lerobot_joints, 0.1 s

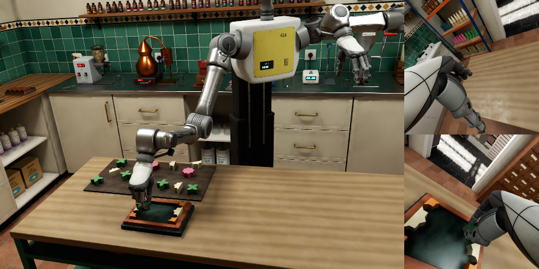R joints 19 28 41 77 10 -73 -1, 521 -745 916, -1 1 -100, 78 -62 -1, 2, tips 17 38 134, 17 65 135, 7 48 68, -11 47 60. L joints 89 49 -67 132 64 -97 98, 565 46 1262, 0 0 -100, -100 0 0, 104, tips 9 10 133, 25 -112 135, 6 -113 135, -11 -113 131. Torso joints 856. Base. Camera 1588 -875 1631, -87 29 -40, 34 94 -7
{"right_j1.pos": 19.0, "right_j2.pos": 28.4, "right_j3.pos": 41.4, "right_j4.pos": 76.5, "right_j5.pos": 9.8, "right_j6.pos": -73.0, "right_j7.pos": -1.0, "right_grip.pos": 2, "right_thumb_x.pos": 16.6, "right_thumb_y.pos": 38.4, "right_thumb_z.pos": 133.7, "right_index_x.pos": 16.9, "right_index_y.pos": 64.8, "right_index_z.pos": 134.8, "right_middle_x.pos": 7.2, "right_middle_y.pos": 48.4, "right_middle_z.pos": 68.1, "right_ring_x.pos": -10.6, "right_ring_y.pos": 47.1, "right_ring_z.pos": 60.1, "left_j1.pos": 88.6, "left_j2.pos": 49.5, "left_j3.pos": -67.1, "left_j4.pos": 131.6, "left_j5.pos": 64.3, "left_j6.pos": -96.8, "left_j7.pos": 98.4, "left_grip.pos": 100, "left_thumb_x.pos": 8.8, "left_thumb_y.pos": 9.9, "left_thumb_z.pos": 133.1, "left_index_x.pos": 24.9, "left_index_y.pos": -112.4, "left_index_z.pos": 134.9, "left_middle_x.pos": 6.5, "left_middle_y.pos": -112.6, "left_middle_z.pos": 135.3, "left_ring_x.pos": -11.3, "left_ring_y.pos": -113.2, "left_ring_z.pos": 131.3, "t1.pos": 856.3, "forward.pos": 0.0, "left.pos": 0.0, "turn_left.pos": 0.0}

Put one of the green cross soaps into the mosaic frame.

{"right_j1.pos": 19.8, "right_j2.pos": 28.7, "right_j3.pos": 40.7, "right_j4.pos": 74.5, "right_j5.pos": 10.0, "right_j6.pos": -70.9, "right_j7.pos": -1.5, "right_grip.pos": 0, "right_thumb_x.pos": 17.9, "right_thumb_y.pos": 54.6, "right_thumb_z.pos": 128.2, "right_index_x.pos": 19.6, "right_index_y.pos": 49.3, "right_index_z.pos": 129.1, "right_middle_x.pos": 7.1, "right_middle_y.pos": 47.9, "right_middle_z.pos": 68.5, "right_ring_x.pos": -10.6, "right_ring_y.pos": 46.5, "right_ring_z.pos": 60.3, "left_j1.pos": 88.6, "left_j2.pos": 49.5, "left_j3.pos": -67.0, "left_j4.pos": 131.7, "left_j5.pos": 64.4, "left_j6.pos": -96.8, "left_j7.pos": 98.4, "left_grip.pos": 100, "left_thumb_x.pos": 8.8, "left_thumb_y.pos": 9.9, "left_thumb_z.pos": 133.1, "left_index_x.pos": 24.9, "left_index_y.pos": -112.4, "left_index_z.pos": 134.9, "left_middle_x.pos": 6.5, "left_middle_y.pos": -112.6, "left_middle_z.pos": 135.3, "left_ring_x.pos": -11.3, "left_ring_y.pos": -113.2, "left_ring_z.pos": 131.3, "t1.pos": 856.3, "forward.pos": 0.0, "left.pos": 0.0, "turn_left.pos": 0.0}
